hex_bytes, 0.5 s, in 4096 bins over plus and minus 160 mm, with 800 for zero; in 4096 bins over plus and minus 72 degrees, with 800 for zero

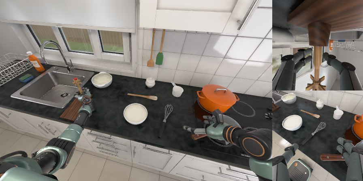R 287 486 278, -25 71 66, 94 -1 35, 105, tips 0 -61 145, 12 61 147, -12 61 147. L -434 622 641, -57 22 79, -81 -1 -59, 27, tips 0 22 145, 12 -22 146, -12 -21 146. Base. Head 14 44. Camera 712, 0 69 72, 100 0 0

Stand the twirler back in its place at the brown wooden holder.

8008008008008008002A980080080080080080080080080080080080080080080090780087180080079480080078E7FF800800800800800
